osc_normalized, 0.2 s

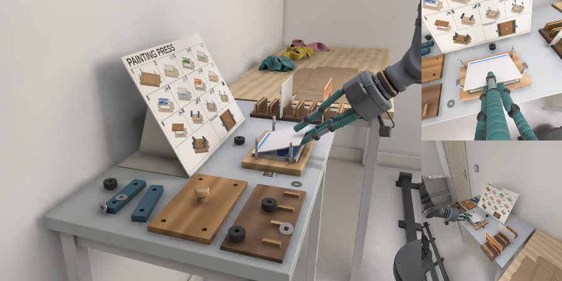R 507 388 63, 78 0 -63, 31 -87 38, 26. Base. Camera 372 1311 416, 35 -86 -37, -93 -37 -2

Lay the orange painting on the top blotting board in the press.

[-0.045, 0.000, -0.079, 0.001, 0.111, 0.013, 0.59, 0.000, 0.000, 0.000]
